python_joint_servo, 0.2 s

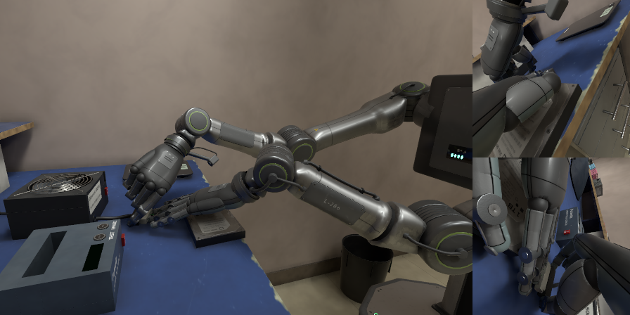R joints 66 16 44 42 -65 -80, 956 -194 766, 56 -16 -81, 29 96 1, 33, tips 14 21 148, 18 90 149, 7 54 74, -12 50 67, -26 50 61. L joints 60 -13 60 9 -69 -8, 813 -140 713, 13 -13 -98, -80 57 -18, 53, tips 66 -109 81, 40 -174 111, 8 -185 119, -26 -173 115, -58 -146 99. Torso joints 483. Camera 920 376 1049, -31 -91 -27, -95 32 2
right.servo_j([1.160, 0.286, 0.766, 0.731, -1.135, -1.390])
right.gripper.move(0.033)
right.move_thumb(0.014, 0.021, 0.148)
right.move_index(0.018, 0.090, 0.149)
right.move_middle(0.007, 0.054, 0.074)
right.move_ring(-0.012, 0.050, 0.067)
right.move_little(-0.026, 0.050, 0.061)
left.servo_j([1.040, -0.231, 1.049, 0.162, -1.197, -0.143])
left.gripper.move(0.053)
left.move_thumb(0.066, -0.109, 0.081)
left.move_index(0.040, -0.174, 0.111)
left.move_middle(0.008, -0.185, 0.119)
left.move_ring(-0.026, -0.173, 0.115)
left.move_little(-0.058, -0.146, 0.099)
torso.move(0.483)

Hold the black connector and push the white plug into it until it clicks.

right.servo_j([1.158, 0.281, 0.768, 0.719, -1.139, -1.381])
right.gripper.move(0.018)
right.move_thumb(0.023, 0.059, 0.137)
right.move_index(0.023, 0.052, 0.138)
right.move_middle(0.007, 0.053, 0.075)
right.move_ring(-0.013, 0.051, 0.066)
right.move_little(-0.025, 0.049, 0.061)
left.servo_j([1.079, -0.219, 0.986, 0.179, -1.188, -0.131])
left.gripper.move(0.054)
left.move_thumb(0.068, -0.109, 0.081)
left.move_middle(0.005, -0.189, 0.113)
left.move_ring(-0.028, -0.176, 0.111)
left.move_little(-0.059, -0.147, 0.098)
